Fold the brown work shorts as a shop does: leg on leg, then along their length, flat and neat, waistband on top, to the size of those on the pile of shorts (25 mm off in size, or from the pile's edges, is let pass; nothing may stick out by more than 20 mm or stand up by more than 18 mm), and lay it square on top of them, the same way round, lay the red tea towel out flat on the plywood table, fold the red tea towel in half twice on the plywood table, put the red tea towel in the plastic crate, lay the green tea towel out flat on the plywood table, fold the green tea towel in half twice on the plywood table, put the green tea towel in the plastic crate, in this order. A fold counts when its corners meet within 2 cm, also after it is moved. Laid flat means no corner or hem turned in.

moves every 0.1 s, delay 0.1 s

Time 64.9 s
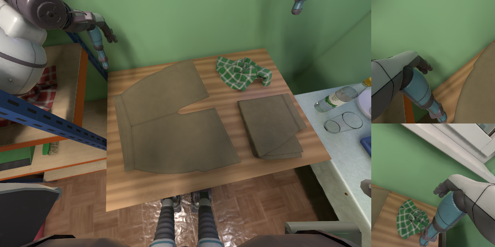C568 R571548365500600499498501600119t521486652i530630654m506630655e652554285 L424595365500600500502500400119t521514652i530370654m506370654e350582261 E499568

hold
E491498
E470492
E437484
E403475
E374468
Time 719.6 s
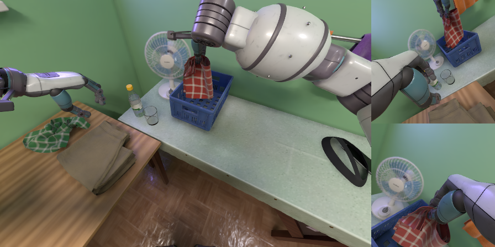C551 R514566389502594535508465593000t521544654i530564655m504564655e619551314 L419581331508599515451517414040t522472653i530412654m506412655e339585222 E500552

R500528500496504500500e496510501
R499528499496504500500e496509501
R499527499496504501500e495510501
R498528499496504501500
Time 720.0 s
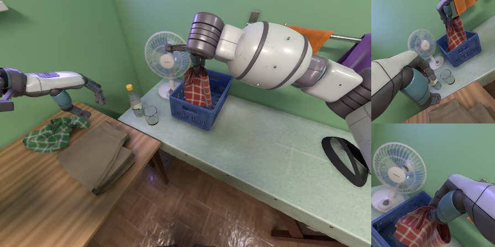C551 R514577389505596529515471594000t521544654i530564655m504564655e616555314 L419581331508599515451517414040t522472653i530412654m506412655e339585222 E500552

R499529499496503500500
R499527498496503500500
R499524498496503501500
R498519498497503501500e497507500
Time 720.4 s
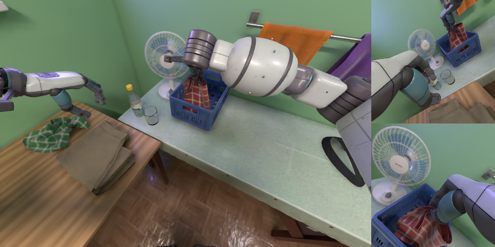C551 R513589388505597523520476595000t521544654i530563655m504564655e614561314 L419581331508599515451517414040t522472653i530412654m506412655e339585222 E500552

R498513498
R499507498
R500503499
hold
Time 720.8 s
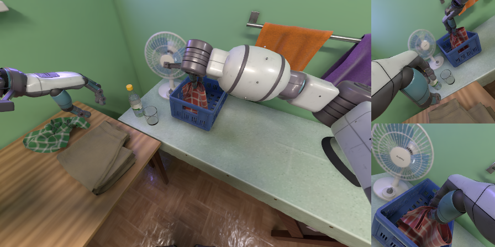C551 R513595387505598520523479595000t521544654i530563655m504564655e613564314 L419581331508599515451517414040t522472653i530412654m506412655e340585222 E500552

hold
hold
hold
hold
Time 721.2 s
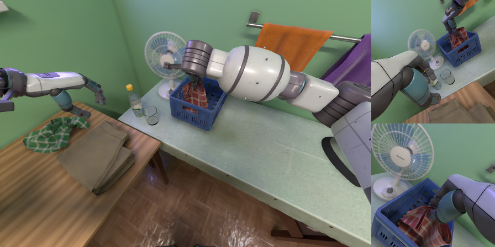C551 R513595387505598520523479595000t521544654i530563655m504564655e613564314 L419581331508599515451517414040t522472653i530412654m506412655e339585222 E500552

hold
hold
hold
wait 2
R502504503499501500500
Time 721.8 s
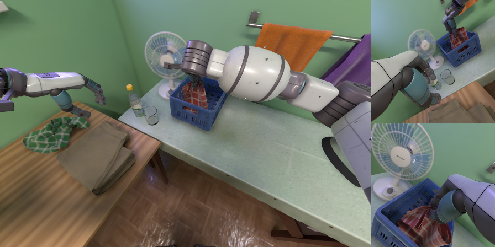C551 R513595387505598520523479595000t521544654i530563655m504564655e613564314 L419581331508599515451517414040t522472653i530412654m506412655e339585222 E500552

R503508507498502501500
R505513511496503501500
R507515514496503501500
R509517515495503501500
